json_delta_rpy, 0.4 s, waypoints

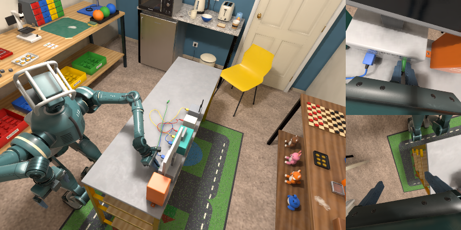R 337 -340 263, 0 0 -100, 0 100 0, 110. L 631 67 49, 58 0 -82, 1 -100 1, 11. Base. Camera 839 -525 1160, -19 67 -72, 92 37 11

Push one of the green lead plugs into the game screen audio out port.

{"right": {"position": {"x": 1.7, "y": -0.2, "z": -0.9}, "rotation": {"roll": 0.0, "pitch": 0.1, "yaw": 0.0}}, "left": {"position": {"x": -1.6, "y": -0.3, "z": 0.8}, "rotation": {"roll": -0.1, "pitch": -0.8, "yaw": -0.1}, "grip": 0.00}, "base": {"forward": 0.5, "left": -0.1, "turn_left": 0.0}}
